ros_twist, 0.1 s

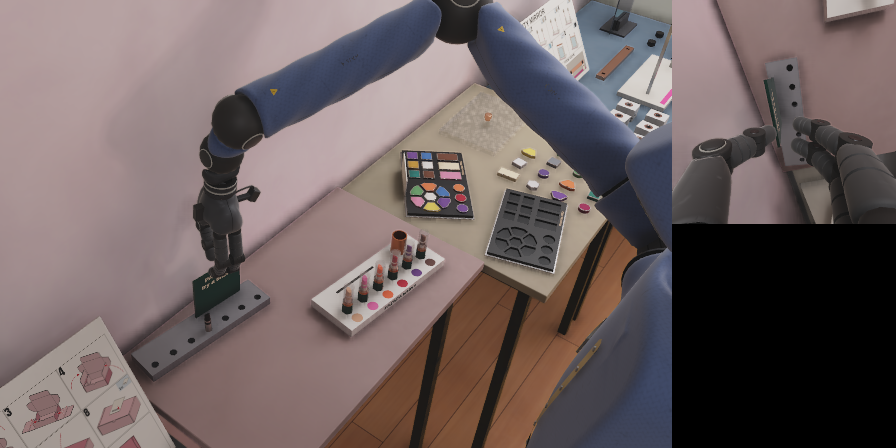R 849 55 178, 8 6 -99, -91 40 -5, 19, tips 0 -21 176, 15 21 178, -15 20 178. Camera 105 819 1211, 39 -64 -66, -83 -56 4

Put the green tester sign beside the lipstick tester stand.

twist: {linear: {x: 0.033, y: -0.039, z: -0.019}, angular: {x: -0.16, y: 0.04, z: 0.54}}
gripper: {position: 0.020}
thumb: {thumb_x: 0.000, thumb_y: 0.000, thumb_z: 0.000}
index: {index_x: 0.000, index_y: 0.000, index_z: 0.000}
middle: {middle_x: 0.000, middle_y: 0.000, middle_z: 0.000}
